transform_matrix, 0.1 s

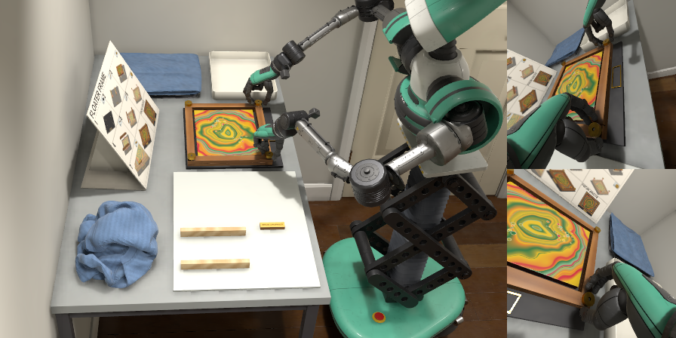R 481 -379 49, -2 0 -100, 97 -24 -2, 31, tips 15 24 125, 24 69 125, 6 70 125, -10 40 66, -21 39 59. L 484 -86 48, -1 -1 -100, -52 86 0, 31, tips 15 -24 124, 24 -70 125, 6 -70 125, -10 -40 65, -22 -40 58. Base. Camera 820 1509 1300, -14 -76 -63, -99 12 7
right matrix: 0.242 0.970 -0.019 0.481 0.970 -0.243 -0.005 -0.379 -0.009 -0.017 -1.000 0.049; gripper: 0.031; thumb: 0.015 0.024 0.125; index: 0.024 0.069 0.125; middle: 0.006 0.070 0.125; ring: -0.010 0.040 0.066; little: -0.021 0.039 0.059
left matrix: -0.855 -0.518 -0.006 0.484 -0.518 0.855 -0.006 -0.086 0.008 -0.002 -1.000 0.048; gripper: 0.031; thumb: 0.015 -0.024 0.124; index: 0.024 -0.070 0.125; middle: 0.006 -0.070 0.125; ring: -0.010 -0.040 0.065; little: -0.022 -0.040 0.058
base: 0.000 0.000 0.000

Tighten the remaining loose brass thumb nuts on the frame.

right matrix: -0.095 0.995 -0.007 0.480 0.995 0.095 -0.003 -0.379 -0.002 -0.007 -1.000 0.049; ring: -0.010 0.040 0.065; little: -0.021 0.038 0.059
left matrix: -0.627 -0.779 -0.004 0.484 -0.779 0.627 -0.007 -0.087 0.008 -0.002 -1.000 0.048; gripper: 0.030; index: 0.024 -0.069 0.125; ring: -0.010 -0.041 0.067; little: -0.022 -0.040 0.059
